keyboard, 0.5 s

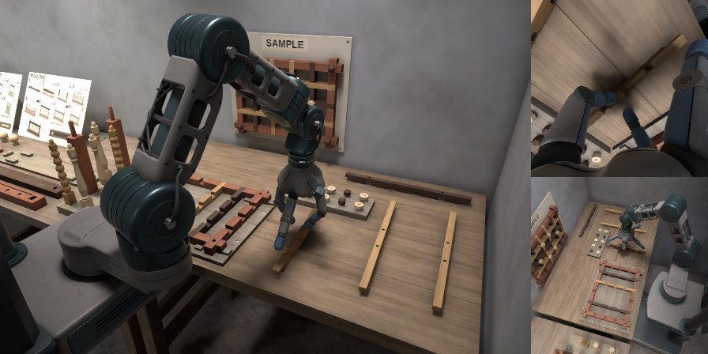R 67 550 769, -1 100 1, -90 -1 44, 23, tips 0 -21 157, 124 0 138, 0 21 158, -124 0 138. Base. Camera 1410, -1 48 87, 100 3 0

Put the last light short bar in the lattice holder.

> d2 f7 s2 x1
